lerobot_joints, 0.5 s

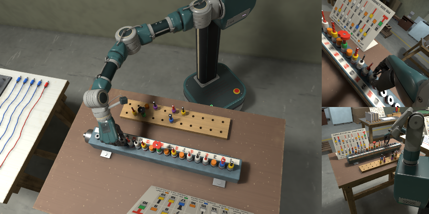R joints 90 103 -83 59 107 -64 -19, 336 -743 910, 6 16 -99, 90 -43 -1, 6, tips 16 30 124, 16 59 125, 7 45 62, -10 43 56, -22 41 51. Torso joints 571. Base. Camera 808 -673 1874, -47 13 -87, 49 86 -13
{"j1.pos": 90.1, "j2.pos": 102.6, "j3.pos": -83.1, "j4.pos": 59.1, "j5.pos": 106.7, "j6.pos": -64.0, "j7.pos": -18.9, "grip.pos": 7, "thumb_x.pos": 16.1, "thumb_y.pos": 30.5, "thumb_z.pos": 124.4, "index_x.pos": 15.7, "index_y.pos": 58.9, "index_z.pos": 125.0, "middle_x.pos": 6.7, "middle_y.pos": 44.8, "middle_z.pos": 62.3, "ring_x.pos": -10.0, "ring_y.pos": 43.1, "ring_z.pos": 55.7, "little_x.pos": -21.6, "little_y.pos": 41.5, "little_z.pos": 51.0, "t1.pos": 571.4, "forward.pos": 0.0, "left.pos": 0.0, "turn_left.pos": 0.0}

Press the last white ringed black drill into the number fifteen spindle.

{"j1.pos": 90.1, "j2.pos": 102.6, "j3.pos": -82.7, "j4.pos": 59.1, "j5.pos": 106.5, "j6.pos": -64.2, "j7.pos": -18.6, "grip.pos": 7, "thumb_x.pos": 15.9, "thumb_y.pos": 29.2, "thumb_z.pos": 124.4, "index_x.pos": 15.6, "index_y.pos": 60.1, "index_z.pos": 125.1, "middle_x.pos": 6.6, "middle_y.pos": 44.8, "middle_z.pos": 62.3, "ring_x.pos": -10.1, "ring_y.pos": 43.4, "ring_z.pos": 55.5, "little_x.pos": -21.2, "little_y.pos": 41.5, "little_z.pos": 51.0, "t1.pos": 572.0, "forward.pos": 0.0, "left.pos": 0.0, "turn_left.pos": 0.0}
